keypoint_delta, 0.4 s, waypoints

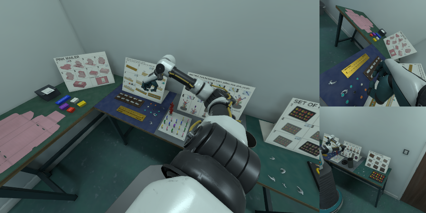R -63 452 551, 0 100 -1, -98 0 20, 4, tips 17 33 106, 18 61 108, 6 43 74, -10 40 66, -21 39 60. Base. Head -48 47. Camera 664, 0 74 68, 100 0 0

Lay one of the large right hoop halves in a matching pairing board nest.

R485542515498500488500500513t500500500i500500500m500500500r500500500l500500500 B500500500
